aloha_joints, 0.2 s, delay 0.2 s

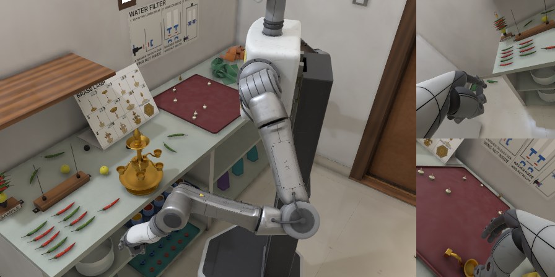R joints -43 39 31 94 70 -41 -25, 156 -734 95, 1 0 -100, 95 -30 0, 53, tips 13 16 134, 26 85 135, 7 86 135, -11 43 71. L joints -31 39 19 126 39 -63 12, 342 561 205, 0 0 -100, -99 -17 0, 0, tips 27 -85 102, 31 -119 131, 6 -43 70, -11 -41 64. Torso joints 915. Base. Camera 26 1246 1189, 14 -79 -60, -98 -20 2
[-0.539, 0.680, 0.339, 2.196, 0.675, -1.097, 0.208, 0.00, 0.027, -0.085, 0.102, 0.031, -0.119, 0.131, 0.006, -0.043, 0.070, -0.011, -0.041, 0.064, -0.747, 0.686, 0.533, 1.644, 1.223, -0.710, -0.431, 0.51, 0.013, 0.016, 0.134, 0.026, 0.085, 0.135, 0.007, 0.086, 0.135, -0.011, 0.043, 0.071, 0.915, 0.000, 0.000, 0.000]

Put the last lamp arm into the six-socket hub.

[-0.540, 0.681, 0.340, 2.198, 0.675, -1.099, 0.209, 0.00, 0.027, -0.085, 0.103, 0.031, -0.118, 0.131, 0.006, -0.043, 0.069, -0.011, -0.041, 0.065, -0.725, 0.677, 0.519, 1.547, 1.305, -0.687, -0.568, 0.52, 0.013, 0.016, 0.134, 0.026, 0.086, 0.135, 0.007, 0.086, 0.135, -0.011, 0.043, 0.070, 0.914, 0.000, 0.000, 0.000]
